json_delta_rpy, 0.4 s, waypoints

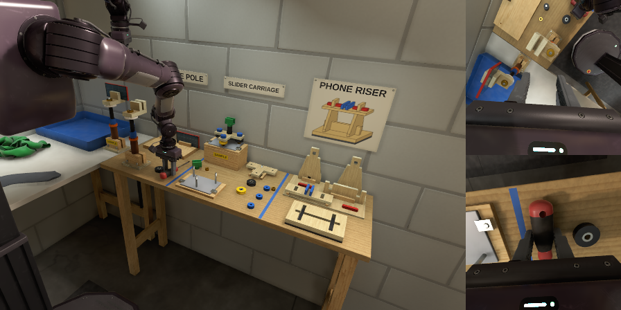R 534 -70 24, 0 -1 -100, 3 100 -1, 32. L 551 143 475, 6 4 -100, -86 -51 -7, 43. Base. Camera -313 -772 649, 81 38 -44, 44 -90 5

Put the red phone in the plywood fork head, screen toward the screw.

{"right": {"position": {"x": -4.4, "y": -9.9, "z": 62.6}, "rotation": {"roll": 0.0, "pitch": -0.1, "yaw": 0.0}, "grip": 0.40}, "left": {"position": {"x": 11.3, "y": 9.2, "z": -88.5}, "rotation": {"roll": 5.3, "pitch": -9.5, "yaw": -14.1}, "grip": 0.26}, "base": {"forward": -0.1, "left": 0.1, "turn_left": 0.0}}
